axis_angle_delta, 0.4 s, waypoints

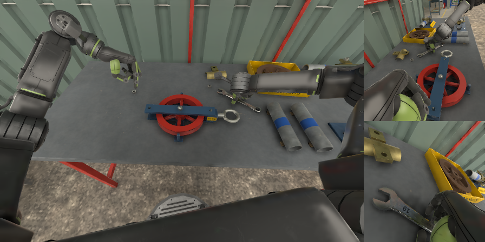R 533 -375 -1, 7 -8 -99, 62 -78 11, 18, tips 17 24 107, 17 71 108, 6 44 74, -10 40 66, -21 39 60. L 510 84 175, -43 -19 -88, -38 92 -1, 0, tips 21 -44 80, 17 -48 124, 6 -44 75, -10 -40 66, -22 -39 60. Base. Head -10 53. Camera 96 -14 482, 59 -11 -80, -18 -98 0

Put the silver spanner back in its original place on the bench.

right position: 0.0 0.0 -0.5; rotation: -0.65 0.17 -0.74 0.6; gripper: 1.8; thumb: 0.0 0.0 0.0; index: 0.1 0.0 0.0; middle: 0.0 0.1 -0.1; ring: 0.0 0.0 0.0; little: 0.0 0.0 0.0
left position: 0.0 0.0 0.0; gripper: 0.0; thumb: 0.0 0.0 0.1; index: 0.0 0.0 0.0; middle: 0.0 0.0 0.0; ring: 0.0 0.0 0.0; little: 0.0 0.0 0.0
base: 0.0 0.0 0.0
head: -0.1 0.0
